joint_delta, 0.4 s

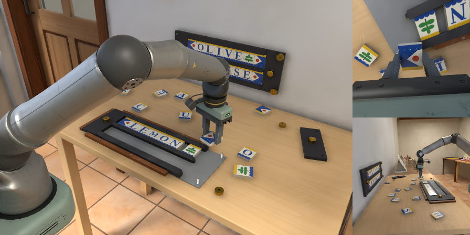R joints 68 50 58 93 -47 64 19, 520 -288 933, 0 -1 -100, 28 96 0, 44. Torso joints 510. Base. Camera -205 -672 1512, 69 50 -53, 59 -81 0

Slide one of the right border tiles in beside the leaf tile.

R554531507564441455351490
